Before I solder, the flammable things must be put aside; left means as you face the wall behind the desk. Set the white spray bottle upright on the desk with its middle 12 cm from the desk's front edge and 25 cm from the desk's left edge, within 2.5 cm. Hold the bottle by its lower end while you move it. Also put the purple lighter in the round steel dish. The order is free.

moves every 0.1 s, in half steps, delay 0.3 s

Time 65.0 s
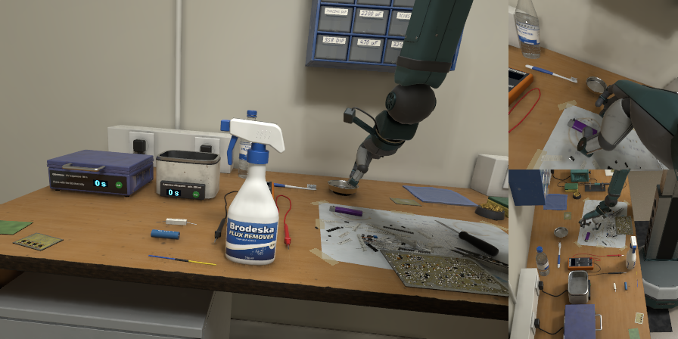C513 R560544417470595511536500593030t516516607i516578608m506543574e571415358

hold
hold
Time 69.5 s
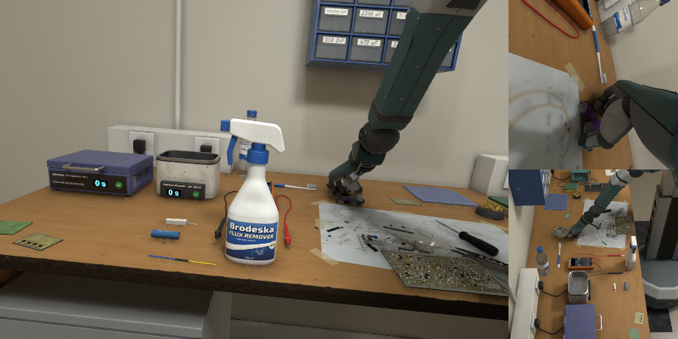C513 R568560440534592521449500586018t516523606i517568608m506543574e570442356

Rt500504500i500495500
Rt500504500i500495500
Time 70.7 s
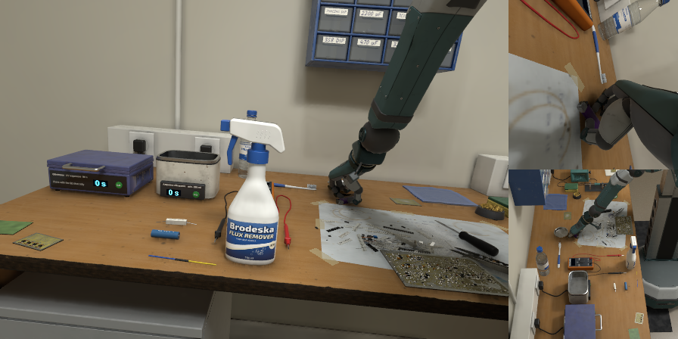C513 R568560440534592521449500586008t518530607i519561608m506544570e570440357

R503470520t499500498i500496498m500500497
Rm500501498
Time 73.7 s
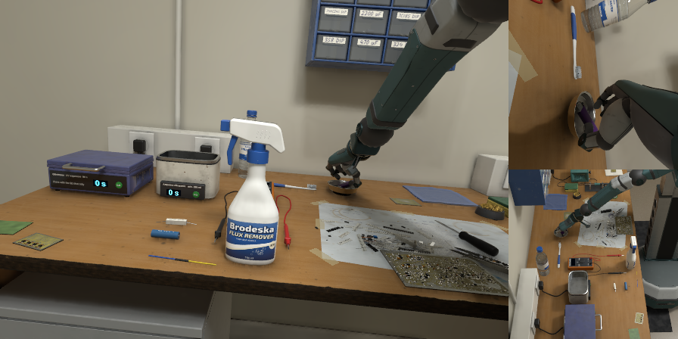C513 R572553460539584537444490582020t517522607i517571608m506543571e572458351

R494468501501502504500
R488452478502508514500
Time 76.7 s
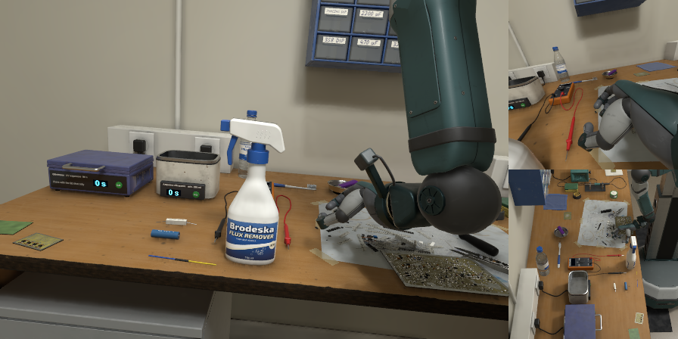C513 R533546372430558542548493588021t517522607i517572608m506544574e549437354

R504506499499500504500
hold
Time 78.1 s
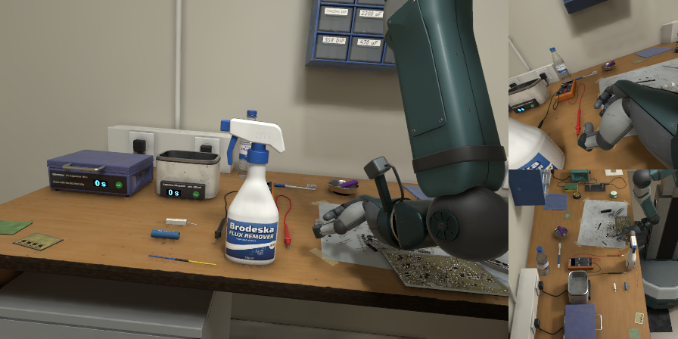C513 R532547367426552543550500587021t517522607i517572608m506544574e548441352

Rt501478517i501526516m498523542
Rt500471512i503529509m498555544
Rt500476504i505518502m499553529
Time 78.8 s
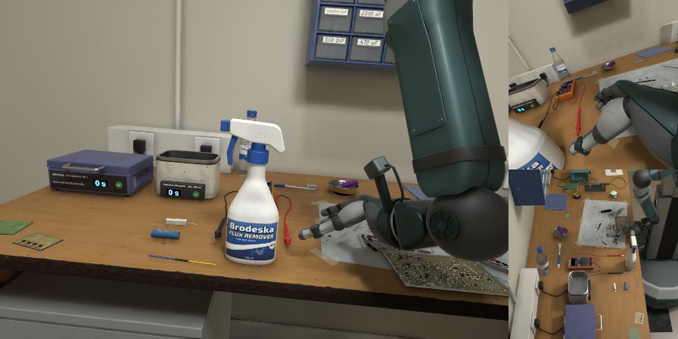C513 R532547367426552543550500587095t517490623i520603625m504598626e548441352

hold
R502504502500498500500t500505501i500495501m500495500
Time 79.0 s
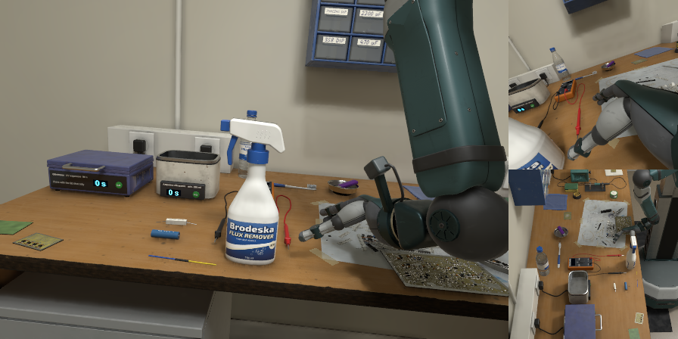C513 R532547367426552543550500587096t516488623i521604625m504605625e548441352

R485506492500492500500i500495501m500495500
R464508482500486500500t500507501i500494501m500495500
R443510477500480500500i500499500m500499500
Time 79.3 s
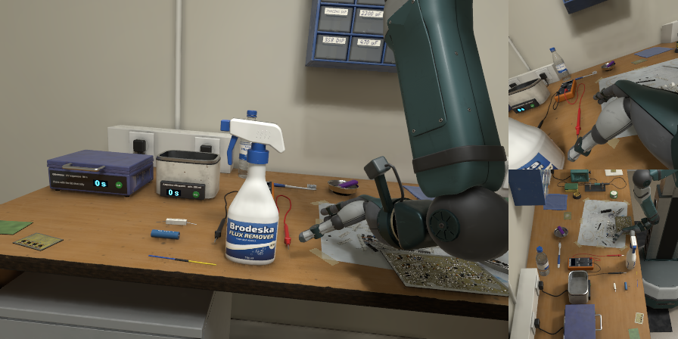C513 R532547367426552543550500587096t515488623i521605624m504606625e547441352

R432512479500476500500t500507501i500496500m500498500
R431512487500478500500t499502500i500499500m500499500
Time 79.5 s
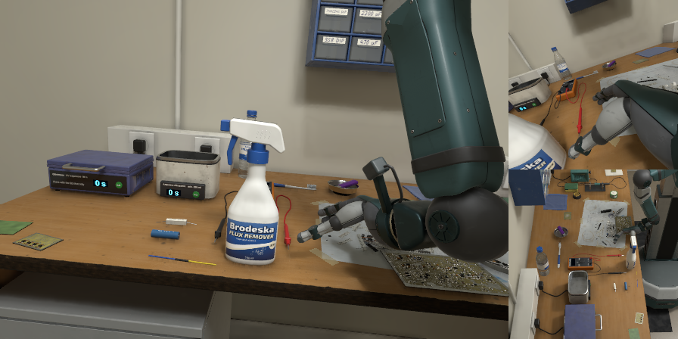C513 R528547366424552540547500588094t516492624i521600625m504602625e544442351

R439510496500482500500t499499500m500498500
R452508504498486500500
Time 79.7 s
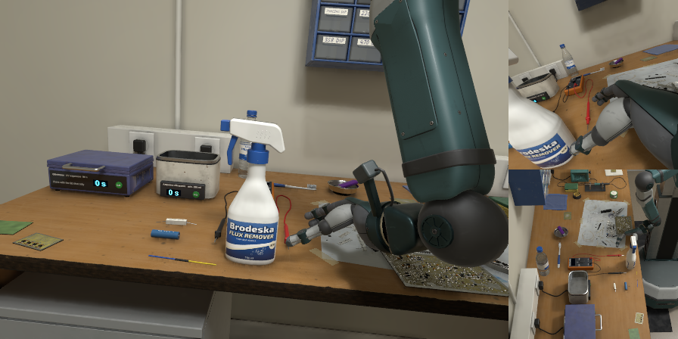C513 R521548362422552534540500592089t516495624i521599626m504601625e537442348

R469506507498490500500t500498500
R487504508m500499500
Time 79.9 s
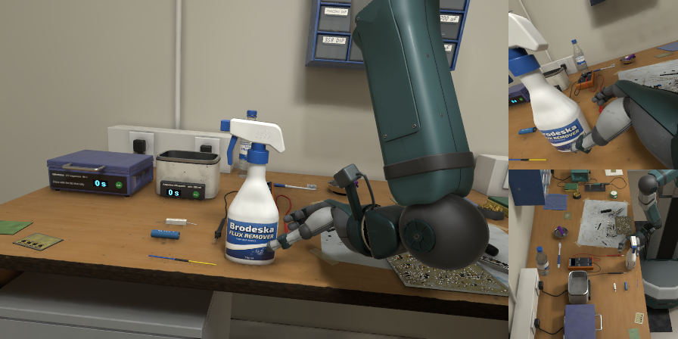C513 R513549361419552528533499595086t515498625i521597626m504600625e532442345

R501502508
hold
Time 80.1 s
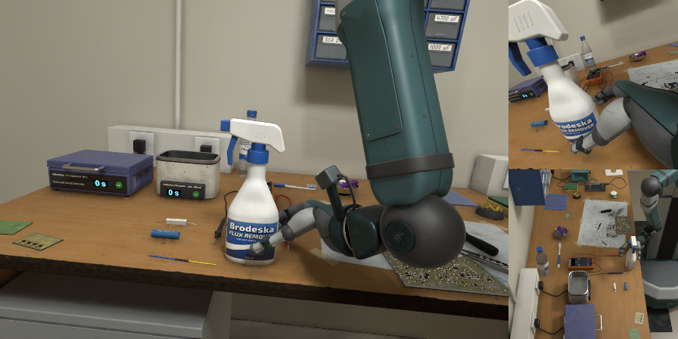C513 R507550360418552524528500596088t515495624i521598626m504599625e530441344

hold
hold
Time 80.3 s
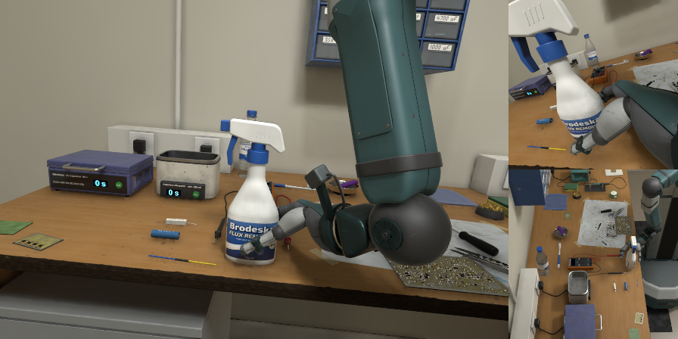C513 R505550360418552523527500596088t515495624i521598626m504599625e529441343

hold
Rt500511500i500489500m500488500
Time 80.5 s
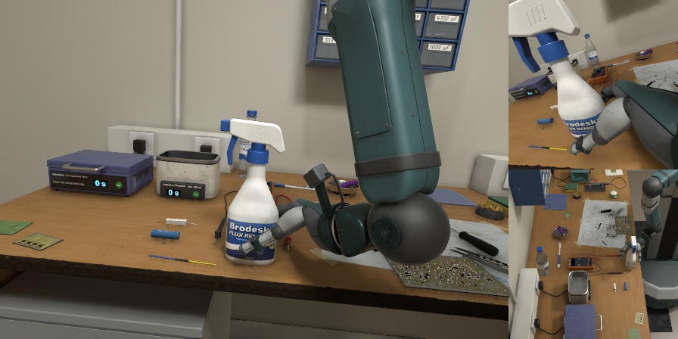C513 R505549360418552523527500596088t515495625i521598626m504598625e529441343

hold
Rt500510500i501490500m500488500
Rt500509500i501490500m500488500
Rt500510500i500489500m500488500
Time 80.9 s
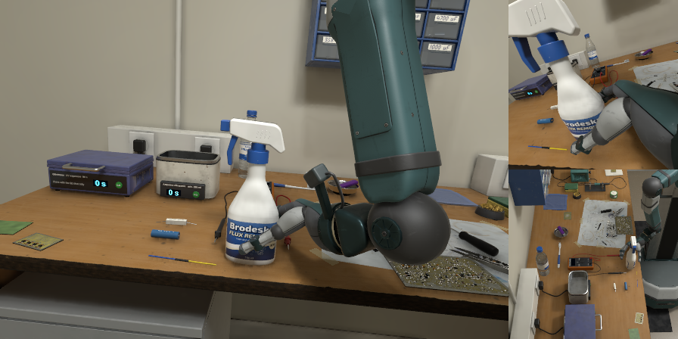C513 R505549360418552523527500596076t515501625i521592626m504592625e529441343

Rt500510500i500489500m500488500
Rt500509500i500488500m500488500
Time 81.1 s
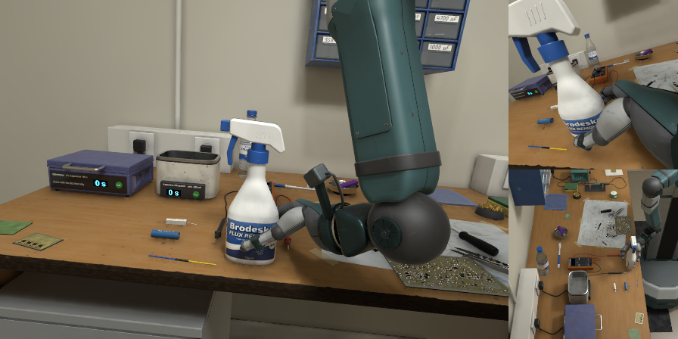C513 R505549360418552523527500596065t515506625i521586626m504586625e529441343

Rt500503499i500498499m500498499
Rt501515498i499493498m500496498
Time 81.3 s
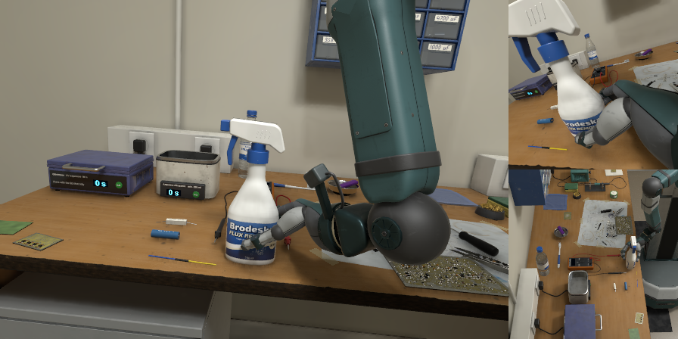C513 R505549360418552523527500596051t515512625i521579626m504578625e529441343

Rt502527495i499488497m500494497
R508498509t502529494i499485497m500491498
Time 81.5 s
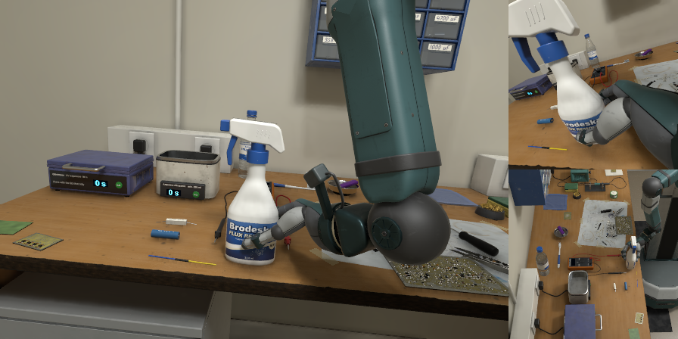C513 R505549360418552523527500596048t515512625i521574626m504575626e529441343

R508488509t502531493i500482496m500488497
R502476510500498500500i500481496m501487497
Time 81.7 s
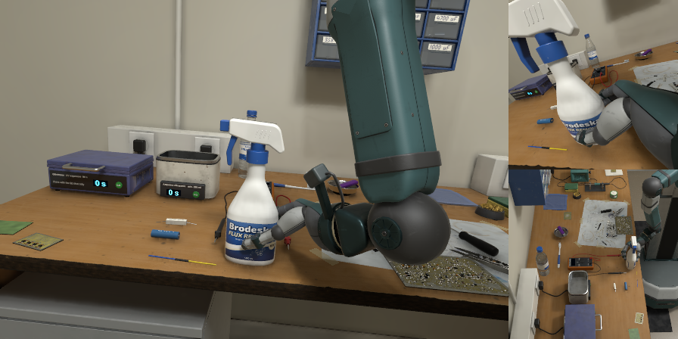C513 R505550360418552523527500596047t515513624i521574625m504576625e529441343

R496466511t504530493
R492462512500496502500
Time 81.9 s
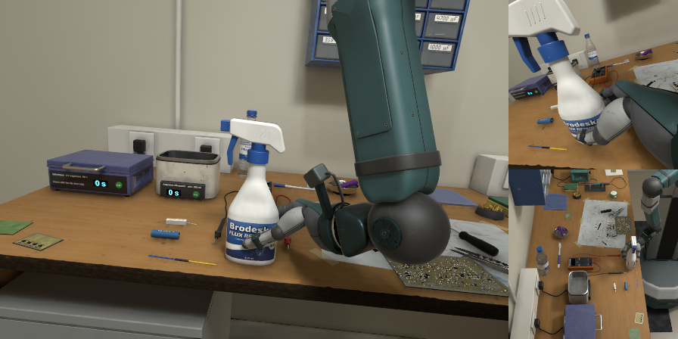C513 R505549360418552523527500596046t514514624i520575625m504577625e529440344

R488466514500496502500
R492478514
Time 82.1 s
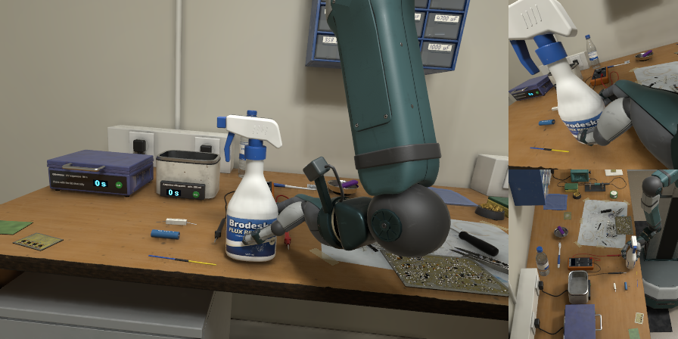C513 R504546360418552523526500596046t513514624i521574625m504576625e528436344

R500490510
R505498507500498500500
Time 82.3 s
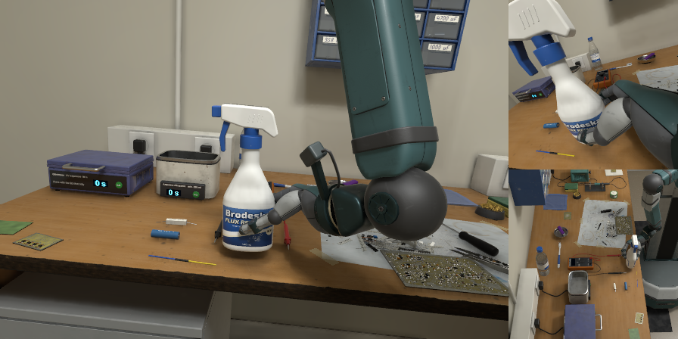C513 R502542361417552522525500597046t513514624i521574625m504576625e527432343

Rt506531493
R510502509
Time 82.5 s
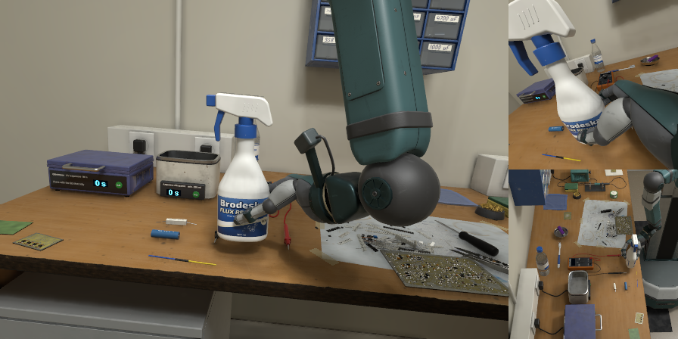C513 R501540362417552521525500597046t513514624i521574625m504576625e526430343

hold
R508502509
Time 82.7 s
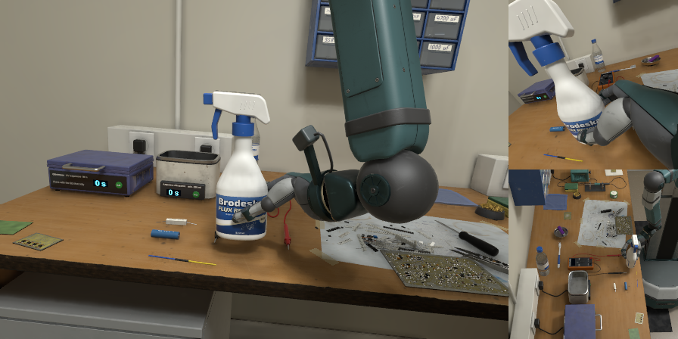C513 R500539361417552521524500597046t513514624i521574625m504576625e526430343

R492500514500496502500
R471498521500494502500
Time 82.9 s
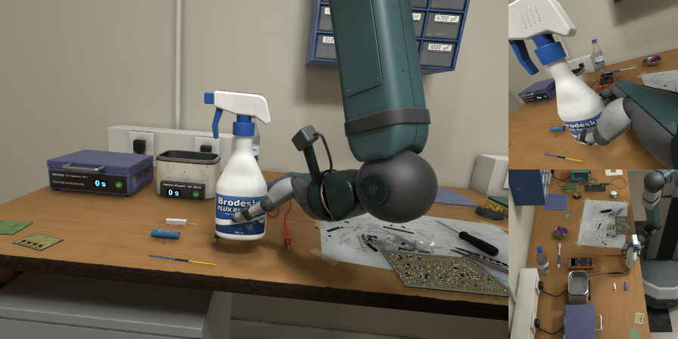C513 R500540362417552521524499597046t515514625i521574625m504576625e526430343

R452498526498490500500
R438498531498488500500
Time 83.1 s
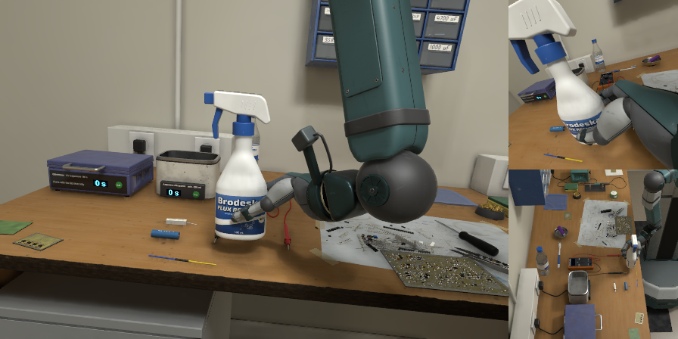C513 R500540362417552521524500597046t515514625i521574625m504576625e526430343

R429498534500488500500
R419496538500488500500
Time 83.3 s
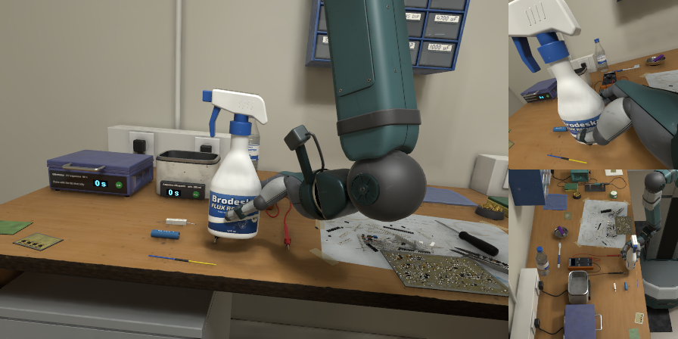C513 R495539363416552519521500598046t515514625i521574625m504576625e523429341

R416496541500488500500
R414498541500488500500
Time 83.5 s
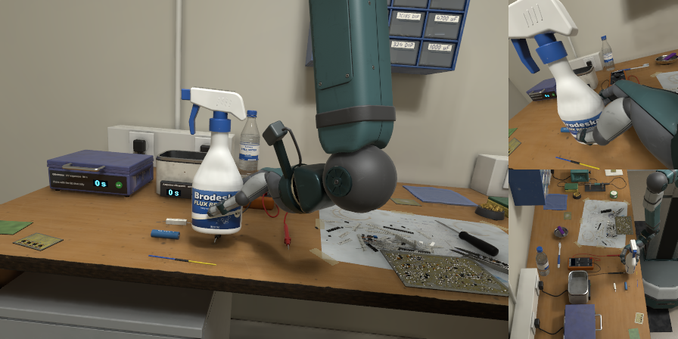C513 R486539366416552515517500598046t515514625i521574625m504576625e520428339

R415500539500490500500
R416500541498490500500
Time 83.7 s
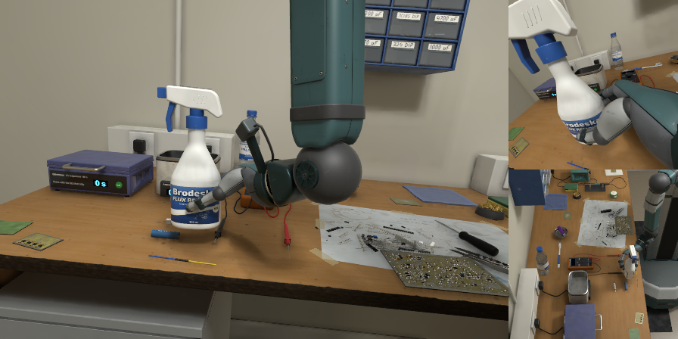C513 R476539369415552511513500599046t515514625i521574625m504576625e518427337

R418504540498490500500
R421508538500492502500
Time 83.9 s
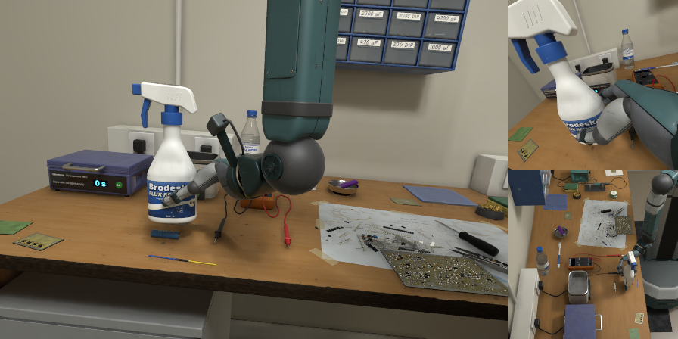C513 R466539372415552508509499600046t515514625i521574625m504576625e515428335

R433518536500492502500
R446528531500494500500
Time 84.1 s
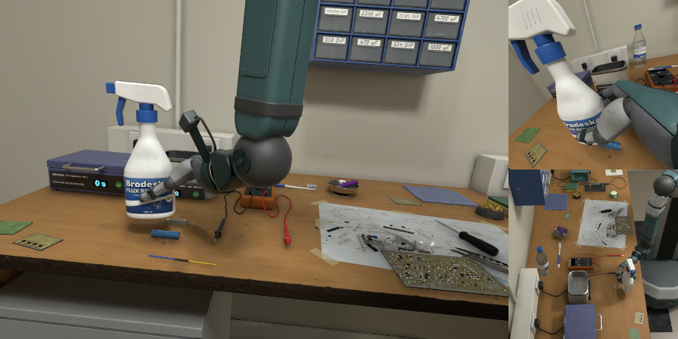C513 R455539375415552505506500600046t515514625i521574625m504576625e513430332

R466536526500496500500
R483540521
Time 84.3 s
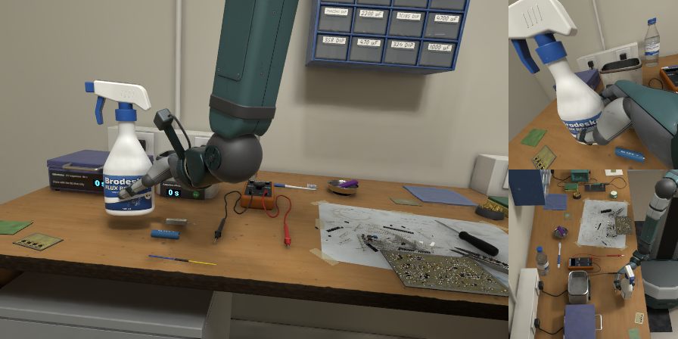C513 R446540378414552503503500600046t515514625i521574625m504576625e512435330

R497536517
R504528513
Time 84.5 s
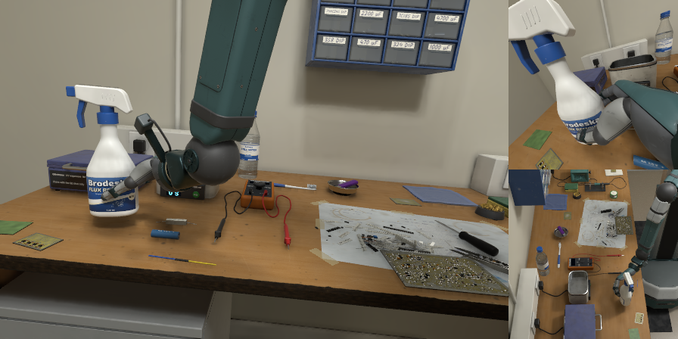C513 R439543379415552501501500600046t515514625i521574625m504576625e512441329

R508516513
hold
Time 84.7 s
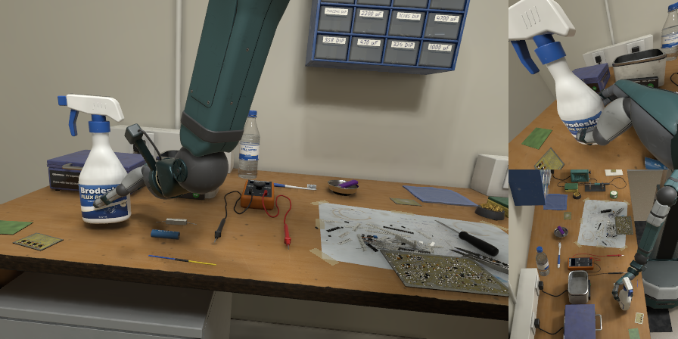C513 R437547380415552501500500600046t515514625i521574625m504576625e513446328

hold
hold
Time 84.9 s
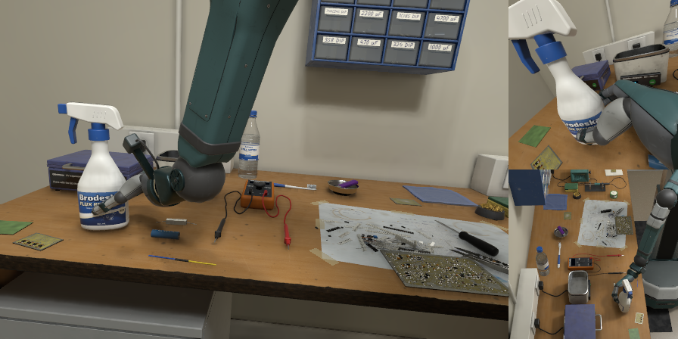C513 R437549380414552501500500600046t515514625i521574625m504576625e513448327

R508506511t502516498i499491499m500494499
Rt499500500i499500500m500499500
